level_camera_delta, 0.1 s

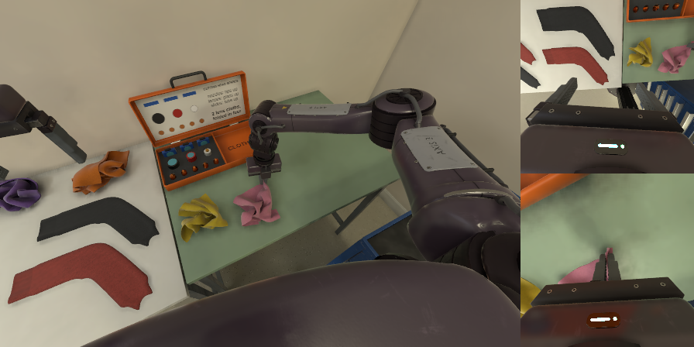R 12 620 408, 0 100 0, 98 0 18, 4. L -372 263 208, 1 100 0, 96 -1 29, 110. Base. Head -16 54. Camera 640, 0 82 58, 100 0 0

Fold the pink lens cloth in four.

R501474499500505500496 L500500500 B500500500 E500500
